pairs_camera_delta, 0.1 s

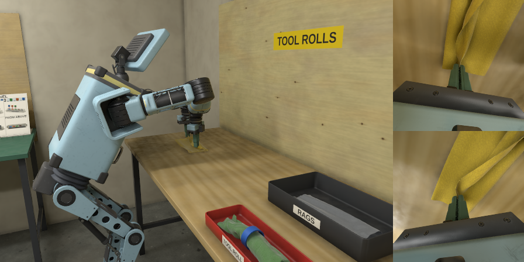R -1 74 1678, 3 96 27, 46 -25 85, 2. L -54 23 1895, 3 97 23, -95 10 -30, 2. Base. Camera 501, -2 -97 -24

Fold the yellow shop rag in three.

R: position x=-1 y=+2 z=+0 rotation rx=-1.4 ry=-1.9 rz=-0.7 grip=-1 | L: position x=-1 y=+2 z=+0 rotation rx=+0.4 ry=-0.2 rz=+0.7 grip=-2 | base forward=+0 left=+0 turn_left=+0.0
